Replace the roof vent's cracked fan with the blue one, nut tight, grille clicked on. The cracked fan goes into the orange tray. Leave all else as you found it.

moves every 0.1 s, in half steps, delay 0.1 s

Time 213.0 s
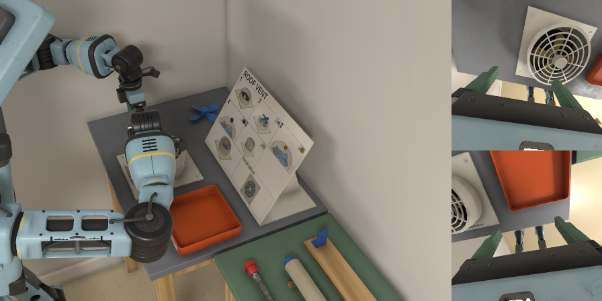C541 R450746490500600499543499410110e458702415 L427745567501600500543500410110e355699594

hold
B502497502
B508491507
B516483514
B522476519
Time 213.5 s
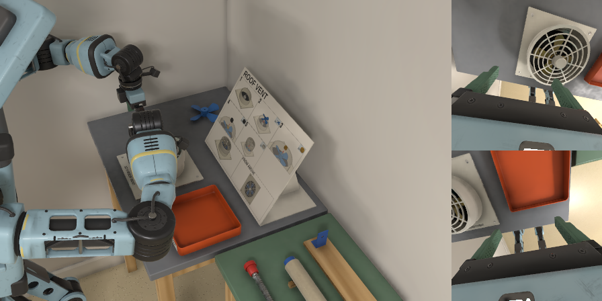C541 R452746491500600499544499410110e461702415 L427745567501600500544500410110e356699593

B524473522
B523473521
B519478517
B513486512
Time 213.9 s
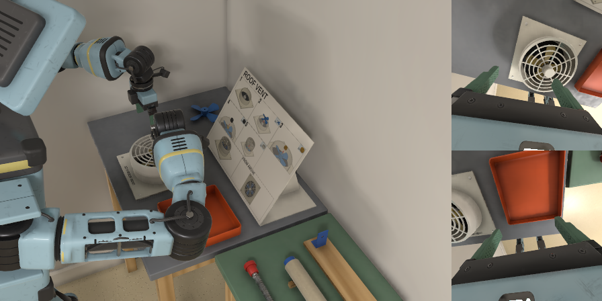C541 R466746491500600499550500413110e477702416 L436745566500600500549500413110e361699588

hold
hold
hold
hold
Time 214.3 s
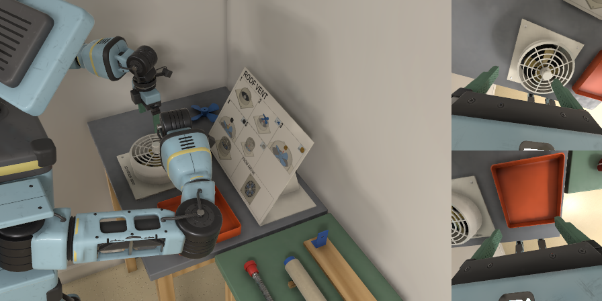C541 R468746492500600499551499414110e483702417 L437745566501600500551500414110e363699586

hold
hold
hold
hold
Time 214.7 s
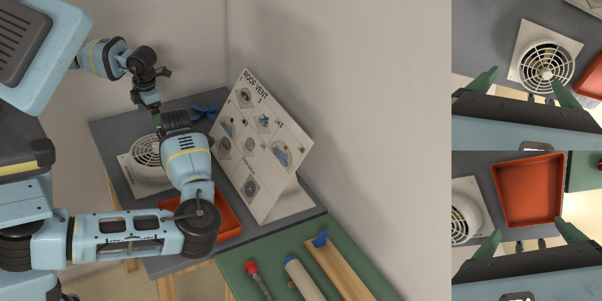C541 R468746492500600499551499414110e482702417 L437745566501600500551500414110e363699586

hold
hold
hold
R500498500 L500498500
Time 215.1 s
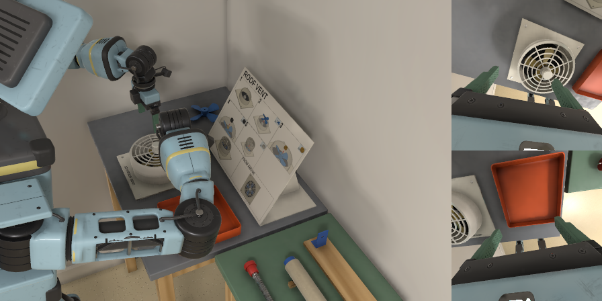C541 R468746492500600499551499414110e482702417 L437745566501600500551500414110e363699586

R500496500e507506502 L500496500e502506506
Re511512504 L500496500e505512509
R500500500e515518506 Le504518512
R501492502e516516508 Le507518512
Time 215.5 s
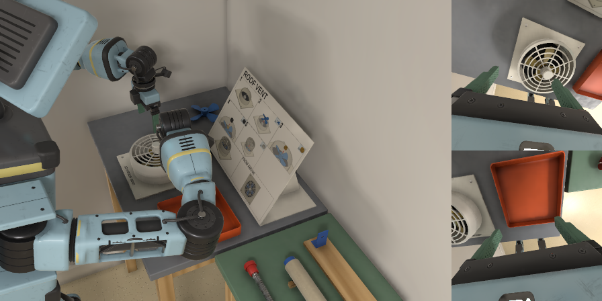C541 R468746492500600499551499414110e484703418 L437745566500600500551500414110e363701587

Re519524511 L500496500e508524514
Re520528513 Le511528514
Re520528513 Le511530514
Re518530514 Le513532513
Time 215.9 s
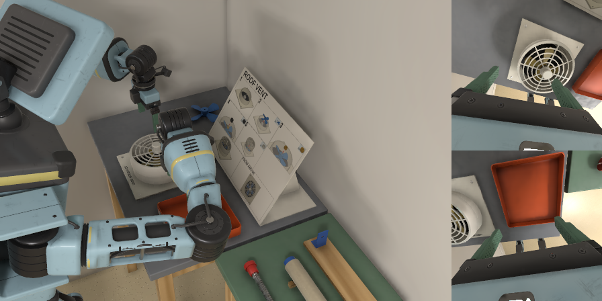C541 R468746492500600499551500414110e488708420 L437745566501600500551500414110e365706590

Re517530515 Le514532512
R500498500e515530516 L500498500e515532509
Re512528516 Le515532509
R500500500e511526514 Le515532506
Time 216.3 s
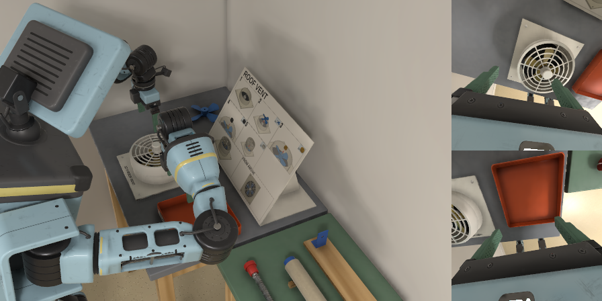C541 R468746492500600500551500414110e491715423 L437745566501600500551500414110e368713593

Re508526514 L500500500e515530506
Re508524514 L501502502e514526505
Re507522515 Le515526503
Re504520512 Le514524502
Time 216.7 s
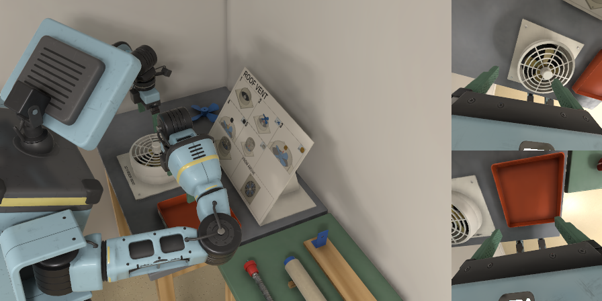C541 R468746492500600500551500414110e494721426 L437745566501600500551500414110e371720594

R500502500e505514509 Le511518501
Re504506505 L502502499e505508504
R500504500e502504503 Le502504503
Re501502502 Le501502502
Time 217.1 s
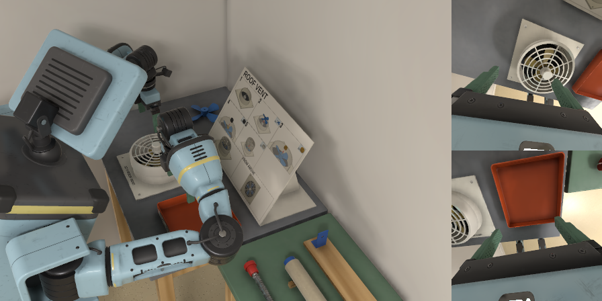C541 R468746492500600500551500414110e495724428 L437745566501600500551500414110e373724595

hold
hold
hold
hold
R492502519503492498495e497486510 L515502516500500500492e503490500
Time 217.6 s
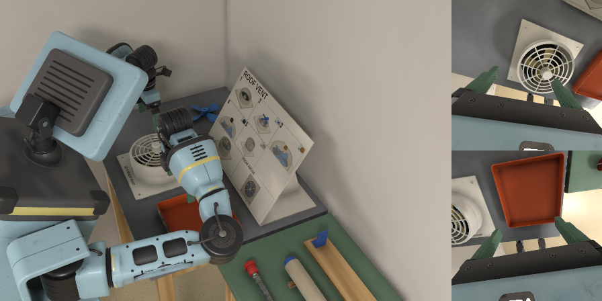C541 R468746492500600500551500414110e495724428 L437745566501600500551500414110e374724595

R482502542506484495485e494468522 L534500534500500500477e508474497
R473500566512476493500e487448533 L554496550e515460493
R466498584515468491489e481436540 L568496561500500500480e530454487
R463500592515464491500e474438548 L574496569e538450483
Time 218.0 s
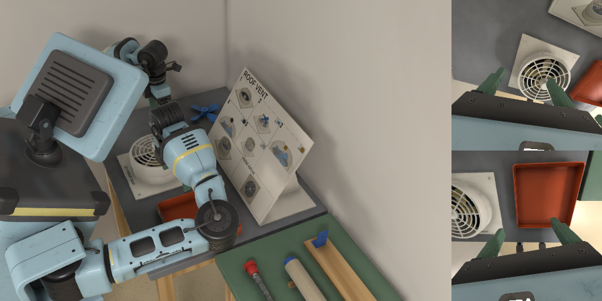C541 R464746501503600505560502420095e493718433 L444744573500600500551500414087e376719594

R461500596517464489490e468460557 L576496573500500500483e545450473
R460498599519464488500e466484561 L576494573e558462468
R459500597517464489489e465500563 L573496568502500499491
R460496599520462490500e464500558 L560494555
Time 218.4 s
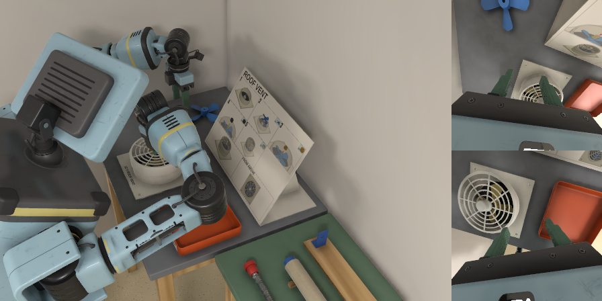C541 R454746524509598520582504443067e486709445 L462743590499600499551500414049e387709588

R457498599520462490489 L543498540
R458506593519462488500 L523500520
R462518585519462488500 L508502507
R476530557515468491500
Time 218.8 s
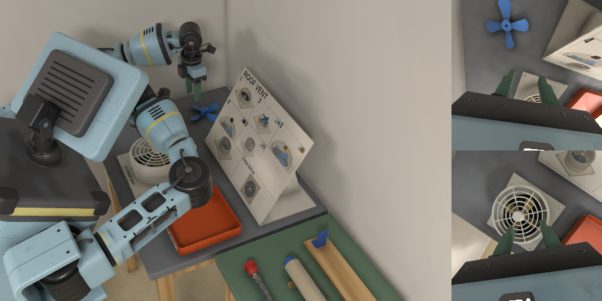C541 R446747545509593535595502469052e478709458 L470742597500600500551500414048e397707582

R488536527512476493500
R496524508508488497500
hold
hold
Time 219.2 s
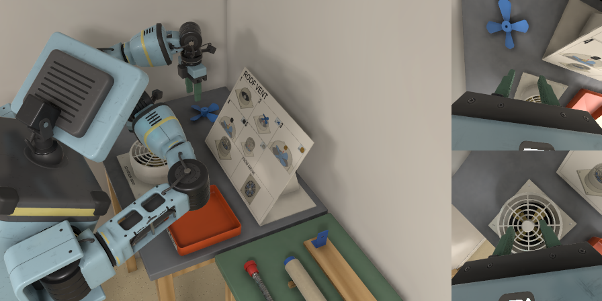C541 R443752551507590543599500483052e476713461 L470742597500600500551500414048e397707581

hold
hold
hold
R501520504
R501536507
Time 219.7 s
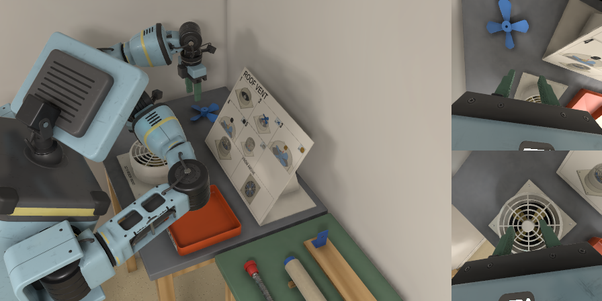C541 R443752551507590543599500483052e476714461 L470742597500600500551500414048e397707582

R502540506
R502536503
R500522500
hold
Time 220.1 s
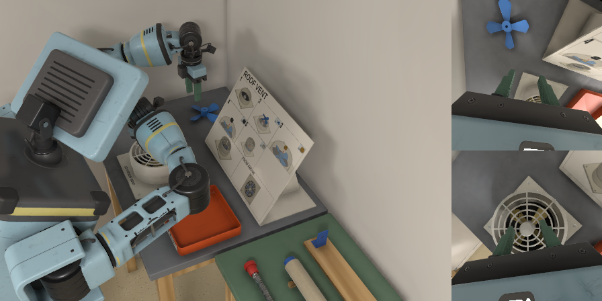C541 R444760552507590543599500483052e476718462 L470743597500600500551500414048e397707582

hold
R500500500500498500464
hold
hold
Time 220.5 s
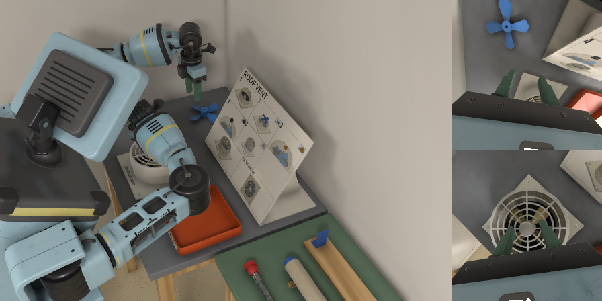C541 R443761552507590543599500484052e477718462 L470742597500600500551500414048e397707582

hold
hold
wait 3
R502488499500502500500
R503472500
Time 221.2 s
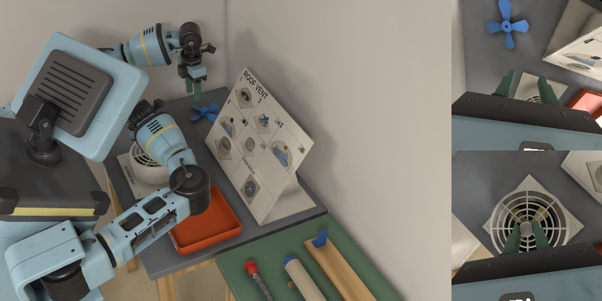C541 R443761552507590543599500484027e477718461 L470742597500600500551500414048e397707582

R503450500500504500500
R500442497500504500500
R506426485502506499500
R513422467500508500500 L498502497
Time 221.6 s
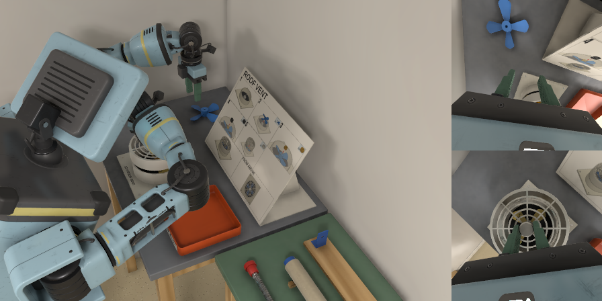C541 R444752552508590542598500482027e476713462 L470742597500600500551500414048e397707581

R524444439500510500500 L489504483500508500500
R532472417500508500500 L480508467500516500500
R536492406500506500500 L469512450500524500500
R537498403498508501500 L461514434498532501500
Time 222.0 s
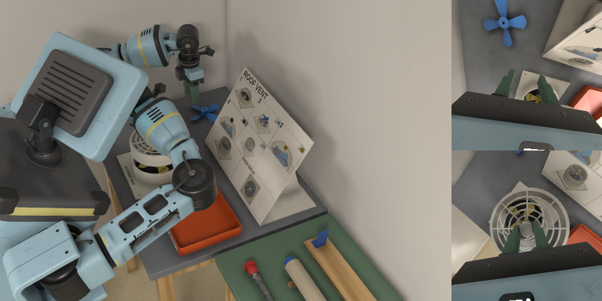C541 R449740539511590543597500476027e482707452 L468743594500600500546500411048e394708584

R537502403498508501500 L455516426498536501500
R535500405498506501500 L451518424498536501500
R535500405498506501500 L451518424498536501500
R537502403500508500500 L452518421498538501500
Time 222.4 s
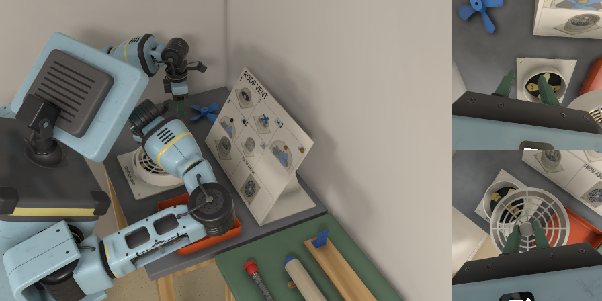C541 R456740521513590542596500471027e492708433 L460747580500600501524500403048e385711590

R537502403500508500500 L452518421498538501500
R538502402498508501500 L453520423498538501500
R537500403498506501500 L456526430498538501500e488506507
R537500403498506501500 L462534438498538501500
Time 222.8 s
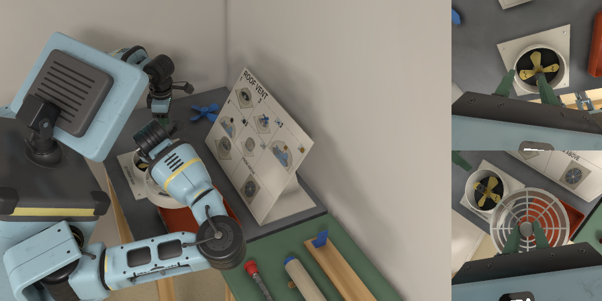C541 R463739499515590542594500466027e497710412 L449751563500600501496501400048e379714592

R535500405498508501500e492510392 L477538460498532501500
R536500406499508498500e484508391 L489538483498522501500
R536500406499506498500e476514387 L496524495498512501500
R538502405498508501500e465516380
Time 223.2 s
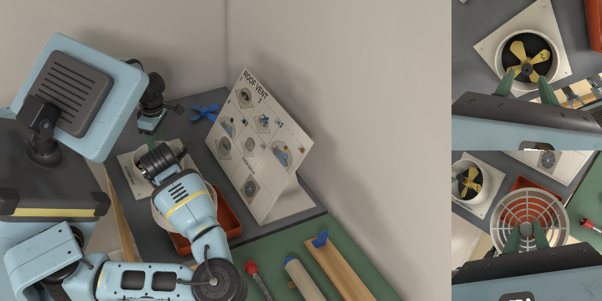C541 R472739475518590540592500460027e495713388 L442759552500600500469500405048e378717593

R538500402500508500500
R537498403500508500500 L500500500
R535498407500508500500
R534500413498506501500
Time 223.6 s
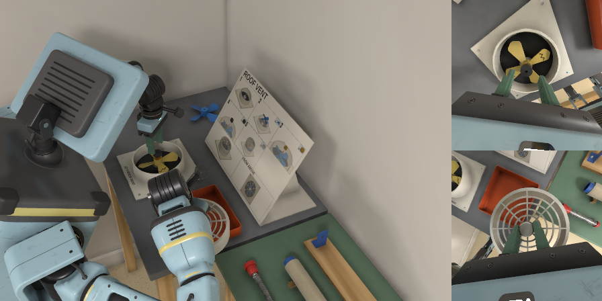C541 R480739454520590539589500455027e485717362 L442760552499600500467500406048e378717593

R527500431497506500500
R519500450
R510500474500502500500
hold
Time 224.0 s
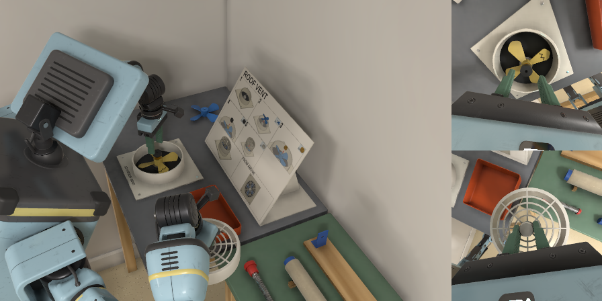C541 R486739439521590538587500451027e472720346 L442760552499600500467500406048e378717593

hold
hold
R500498500 L500514500
L501528502
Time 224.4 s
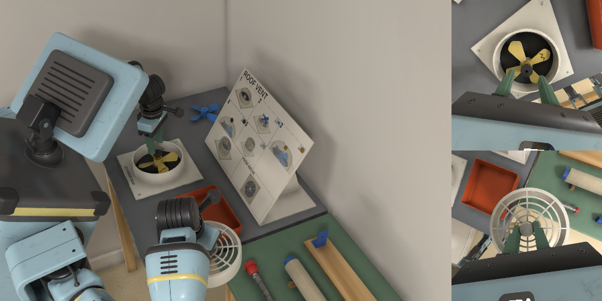C541 R486740437521590538587500451027e471720345 L442760552499600500467500406048e378717593

L501532502
L500528500
L500518500
hold
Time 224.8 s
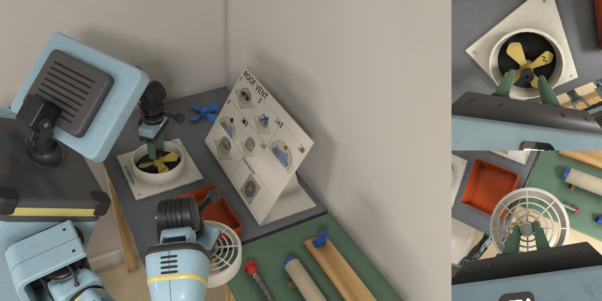C541 R487739437521590538587500451027e471720345 L442766552499600500467500406048e378720593

hold
L500500500500500500467
hold
hold
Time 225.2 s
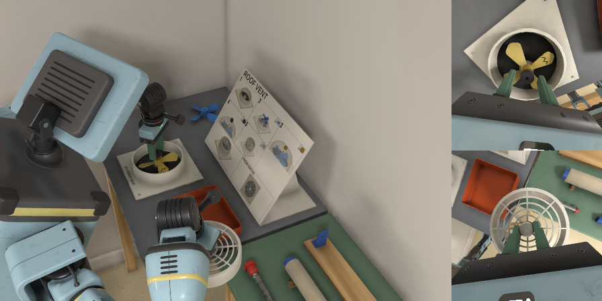C541 R487739437521590538587500451027e471720345 L442767552499600500467500406038e378721593

hold
hold
hold
L500498500502454499500
L500498500502408499500
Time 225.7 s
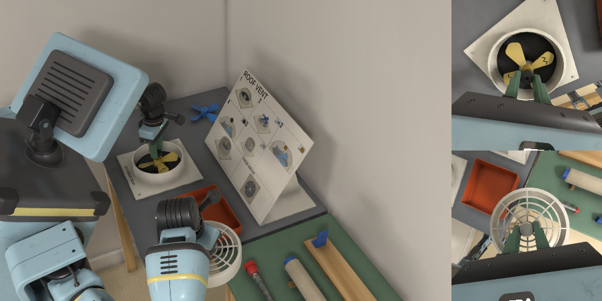C541 R486739437521590538587500451027e471720345 L442767552499600500467500406026e378721593

L500500500502394499500e496490501
L498500501503394500500
L500500503503394500500
L500500503501394502500
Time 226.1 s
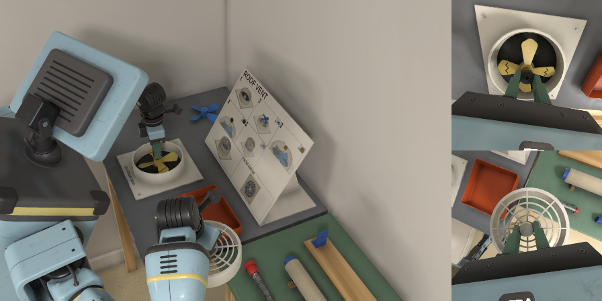C541 R487739437521590538587500451027e471719345 L442767552500600500540500408026e378720593

L500500503501394502500
L498500504501392502500e502492499
L498500504502394503500
L498500504502394503500
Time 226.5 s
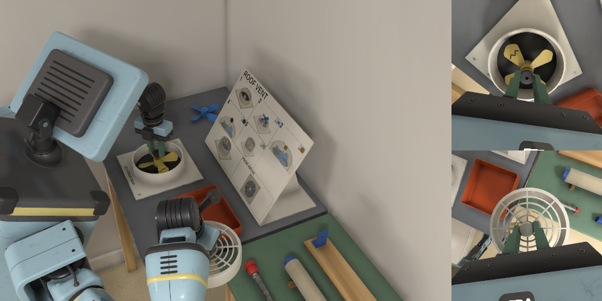C541 R487739437521590538587500451027e471720345 L443767551501600499594499467026e377719593

L498500504502392503500e502490499
L496500505502392503500
L495500504502394503500
L495500504502394503500
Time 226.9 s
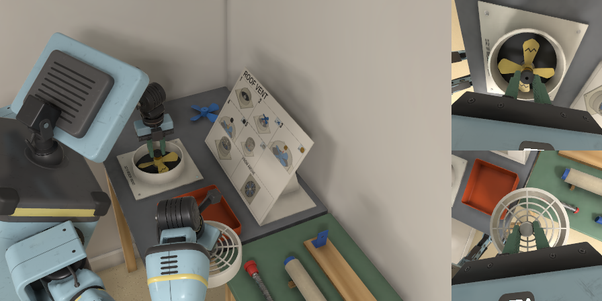C541 R487739437521590538587500451027e471720345 L443767551501600500589499546026e377718593

L495500504501392504500e502492499
L495500504501394504500
L494500502500394503500
L494500502501394502500e496490501
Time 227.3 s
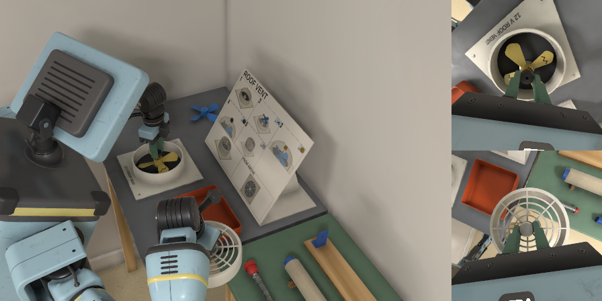C541 R487739437521590538587500451027e471719345 L443767552501600500537500593026e378717593

L494500502500394503500
L494500502500394503500
L493500501500394503500
L494500499500394503500e500490500
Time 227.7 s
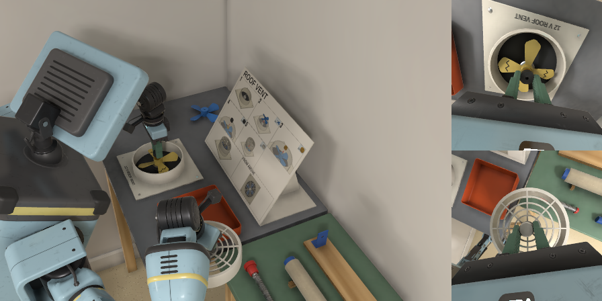C541 R487739437521590538587500451027e471719345 L443767552501600500449501586026e377716593

L494500499500394503500
L494500499500394503500
L494500499500394503500
L496500498500394503500e500488497
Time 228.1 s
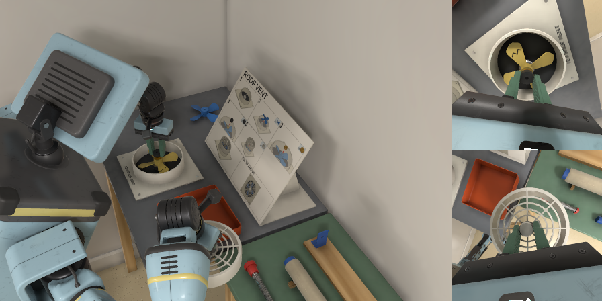C541 R487739437521590538587500451027e471720345 L443767552501600500402501522026e377714593

L496500498500392503500
L497500500500402503500
L497500500500440503500
L497500500500480503500
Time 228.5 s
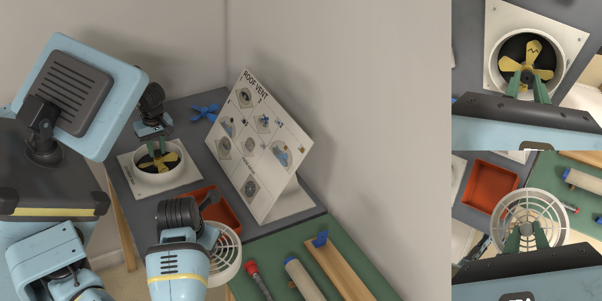C541 R487739437521590538587500451027e471720345 L443767552501600501412501453026e377713593

hold
hold
L499500498500500503510
hold
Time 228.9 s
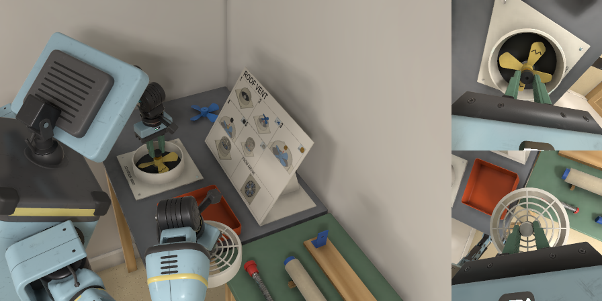C541 R487739437521590538587500451027e471720345 L442767552501600501421501438026e377713593

L500500500498500501500
hold
L500500500500508500500
L500500500500546500500
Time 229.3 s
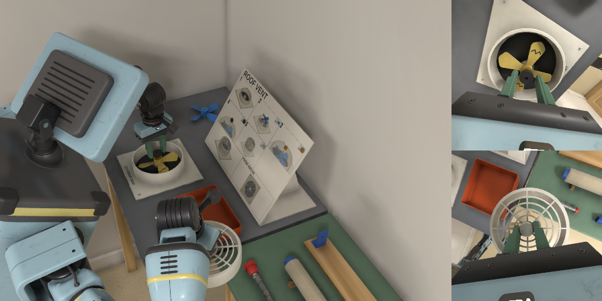C541 R487739437521590538587500451027e471720345 L442767552500600500421500438036e377713593

L500500500500588500500
L500500500500606500500e501504502
L500500500498608501500
L500500500497608500500
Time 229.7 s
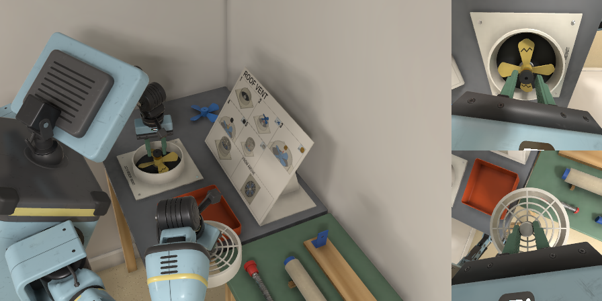C541 R487739437521590538587500451027e471720345 L442767552500600501401500489036e377714593

L500502500499610498500e498504501
L498500501499610498500
L499500498500610500500
L500500500500610500500e504504499
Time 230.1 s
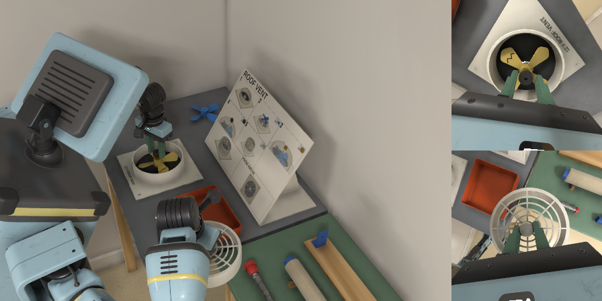C541 R486739437521590538587500451027e471720345 L442767552500600500425500567036e377715593

Re497496500 L500500500500608500500
L500498500497608500500
L500500500497608500500
L498504501500610500500
